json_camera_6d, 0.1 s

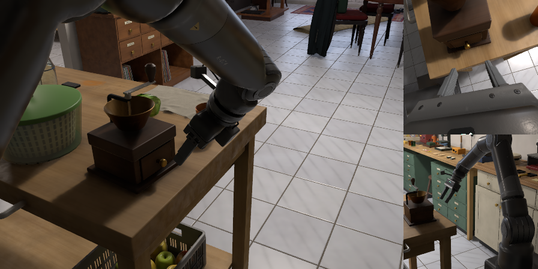R -20 31 754, -46 58 67, 57 -39 72, 66. Camera 474, -2 -88 -47
{"arm": {"position": [-0.020, 0.031, 0.754], "rotation": [-0.682, -0.715, 0.154, 0.571, -0.389, 0.723], "gripper": 0.066}}

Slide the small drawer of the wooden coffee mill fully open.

{"arm": {"position": [-0.039, 0.040, 0.773], "rotation": [-0.683, -0.715, 0.153, 0.570, -0.389, 0.724], "gripper": 0.033}}
